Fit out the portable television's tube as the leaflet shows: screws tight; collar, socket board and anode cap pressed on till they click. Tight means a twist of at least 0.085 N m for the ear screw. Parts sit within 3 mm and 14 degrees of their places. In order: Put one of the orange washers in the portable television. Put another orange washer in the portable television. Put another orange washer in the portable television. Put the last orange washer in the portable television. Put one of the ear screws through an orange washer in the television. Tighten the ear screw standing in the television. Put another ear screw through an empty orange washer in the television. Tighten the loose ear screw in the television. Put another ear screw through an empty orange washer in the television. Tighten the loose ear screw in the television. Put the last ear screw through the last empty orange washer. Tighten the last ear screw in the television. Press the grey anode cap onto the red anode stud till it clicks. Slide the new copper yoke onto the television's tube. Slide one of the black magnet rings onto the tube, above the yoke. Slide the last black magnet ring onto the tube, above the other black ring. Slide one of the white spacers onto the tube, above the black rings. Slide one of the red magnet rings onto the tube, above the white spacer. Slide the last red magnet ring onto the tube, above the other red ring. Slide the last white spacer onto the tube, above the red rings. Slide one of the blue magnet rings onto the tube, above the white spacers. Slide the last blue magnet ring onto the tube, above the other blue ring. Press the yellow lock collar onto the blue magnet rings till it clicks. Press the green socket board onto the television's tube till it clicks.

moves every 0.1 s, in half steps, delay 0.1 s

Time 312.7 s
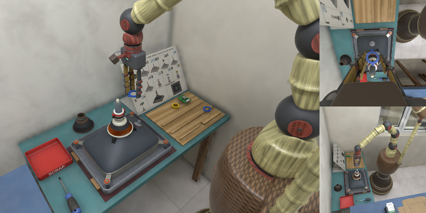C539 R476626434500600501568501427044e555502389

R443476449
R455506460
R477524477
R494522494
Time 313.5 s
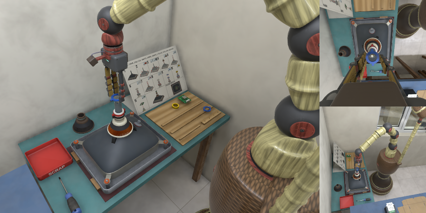C539 R465626424500600500568500427044e549505387

hold
hold
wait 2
R503496502
R503496502
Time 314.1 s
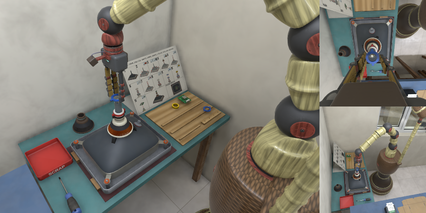C539 R465626424500600500568500427044e549505387

hold
hold
R504512501500502500500
R504530501
R504546501500502500500
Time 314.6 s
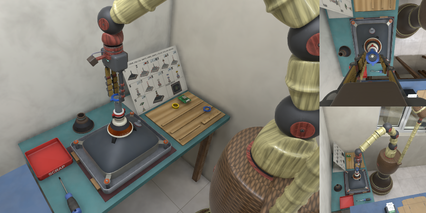C539 R465628424500600500567500426044e548506387

R503550499
R503550499
R503544499
R504532501
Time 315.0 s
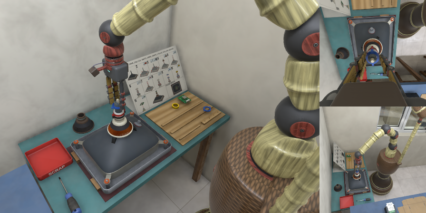C539 R465639424501600500567500426044e544510389

R503520499499500502510
R504508501500500500509
hold
R503498499
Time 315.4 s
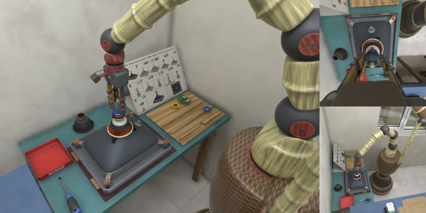C539 R465643424501600500567500426044e543511390

hold
hold
hold
hold
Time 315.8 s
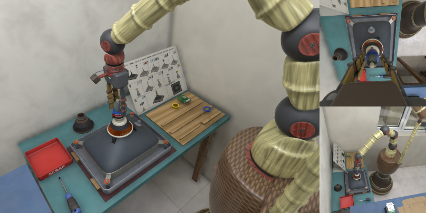C539 R465643424501600500567500426053e543511390

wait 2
R517488511
R531482526
R554484549
R575494565
